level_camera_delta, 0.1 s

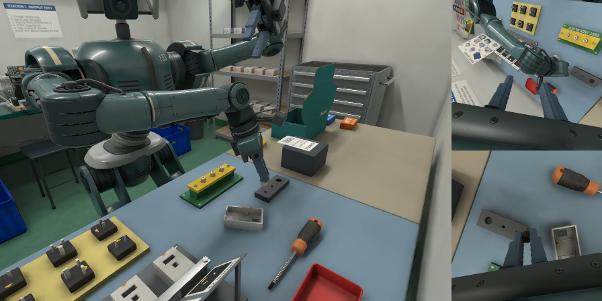R 93 323 530, 38 92 -5, -11 -1 -99, 12. L 62 26 613, -34 71 -61, 46 69 56, 46. Base. Camera 413, 0 43 90, 100 1 0

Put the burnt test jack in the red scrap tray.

R510501449499510498488 L500500500 B500500500
